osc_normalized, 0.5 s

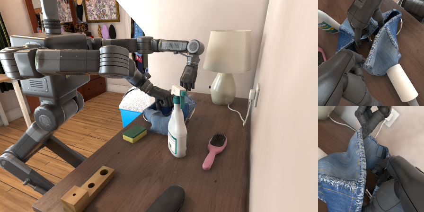R 510 83 66, 27 3 -96, 95 -16 27, 57, tips 15 -2 124, 15 96 126, 6 44 74, -10 40 66, -22 39 59. L 596 191 134, 4 38 -92, 34 86 37, 66, tips 15 12 123, 16 -95 126, 6 -43 75, -10 -40 66, -21 -39 60. Base. Camera 615 -794 472, -15 90 -40, 99 16 -2

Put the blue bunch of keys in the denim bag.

[-0.031, -0.138, -0.056, -0.138, 0.056, -0.048, -0.19, 0.000, 0.000, 0.000, 0.000, 0.000, 0.000, 0.000, 0.000, 0.000, 0.000, 0.000, 0.000, 0.000, 0.000, 0.000, 0.000, 0.000, 0.000, 0.000, 0.000, 0.000, -0.40, 0.000, 0.000, 0.000, 0.000, -0.006, -0.003, 0.000, 0.000, 0.000, 0.000, 0.000, 0.000, 0.000, 0.000, 0.000, 0.000, 0.000, 0.000]
